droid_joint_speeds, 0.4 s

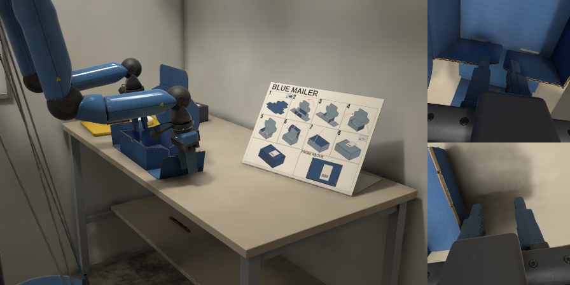R joints 8 4 91 2 -86 -10, 485 -268 48, 14 1 -99, 3 -100 -1, 40. L joints -14 5 96 -2 -94 -75, 479 123 84, 12 1 -99, -99 -2 -12, 24. Torso joints 758. Base. Camera -155 -1582 574, 46 84 -29, 87 -49 0

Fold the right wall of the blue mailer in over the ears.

[-0.16, 0.00, -0.23, -0.02, 0.23, 0.16, 0.57, 0.00, 0.00, -0.01, 0.00, 0.01, 0.00, 0.74, 0.000, 0.000, 0.000, 0.000]
